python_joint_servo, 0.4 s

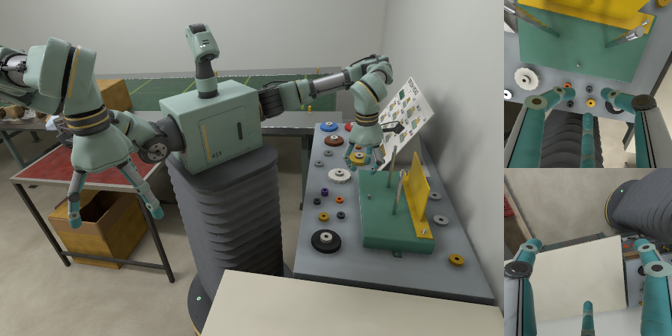R joints -11 137 27 98 -80 113 78, 381 -357 404, 0 0 -100, 0 100 0, 142, tips 0 -82 147, 71 41 147, -71 41 147. L joints 111 60 -97 122 -118 120 15, 401 303 205, 2 6 -100, 100 -10 2, 45, tips 0 31 146, 26 -15 147, -26 -15 146. Torso joints 357. Base. Camera 895 -372 736, -73 42 -54, 55 83 -10
right.servo_j([-0.185, 2.389, 0.477, 1.706, -1.399, 1.973, 1.363])
right.gripper.move(0.142)
right.move_thumb(0.000, -0.082, 0.147)
right.move_index(0.071, 0.041, 0.147)
right.move_middle(-0.071, 0.041, 0.147)
left.servo_j([1.940, 1.048, -1.685, 2.125, -2.068, 2.086, 0.265])
left.gripper.move(0.045)
left.move_thumb(0.000, 0.031, 0.146)
left.move_index(0.026, -0.015, 0.147)
left.move_middle(-0.026, -0.015, 0.146)
torso.move(0.357)
base.move(0.000, 0.000, 0.000)

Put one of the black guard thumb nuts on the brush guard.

left.servo_j([1.711, 0.993, -1.749, 2.292, -2.182, 1.862, 0.192])
left.gripper.move(0.044)
